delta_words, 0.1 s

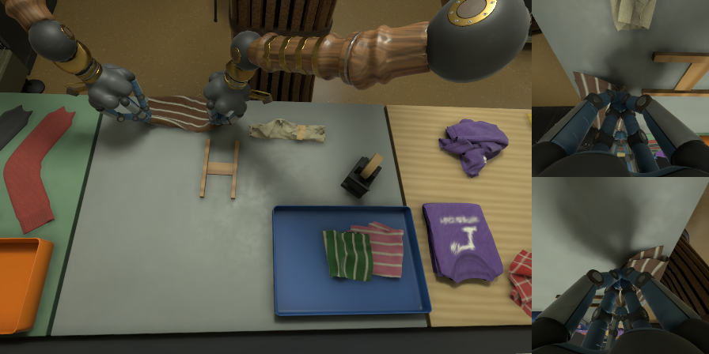R -320 745 493, 35 93 0, 66 -25 70, 0, tips 0 -9 180, 11 1 182, 1 9 183, -9 0 183. L -101 746 493, -34 94 0, 66 24 -71, 0, tips 0 9 181, 13 -1 182, 1 -7 183, -9 0 184. Base. Camera 800, 6 93 37, 100 -7 0

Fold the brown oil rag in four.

R down 10 near 12 tipaway 2 ccw 1t500527482i458499468m500456469r543500469 L down 10 near 11 tipaway 2t500471480i458501469m499544469r546500468 B500500500
